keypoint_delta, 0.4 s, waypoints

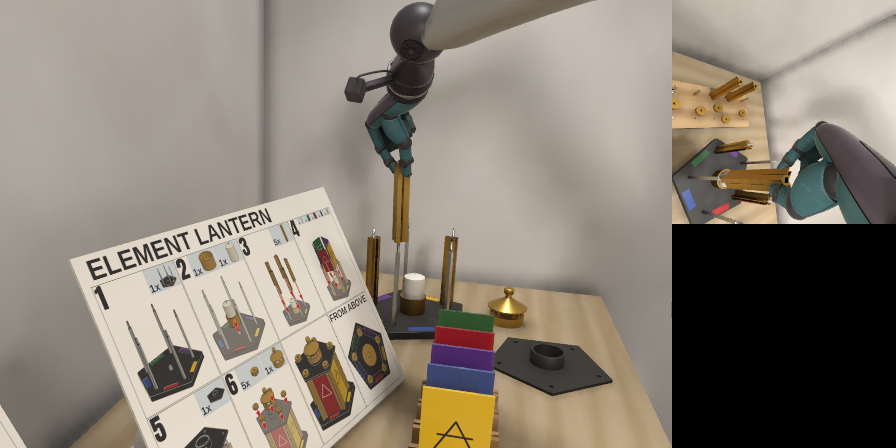R 105 172 987, 33 93 18, -52 2 85, 6, tips 15 32 124, 15 60 125, 7 45 63, -10 43 56, -22 42 51. Base. Camera 1255, 1 26 97, 100 -3 0

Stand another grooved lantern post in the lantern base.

R501510501497500504503500494t504529488i506471486m500500500r499500500l500500500
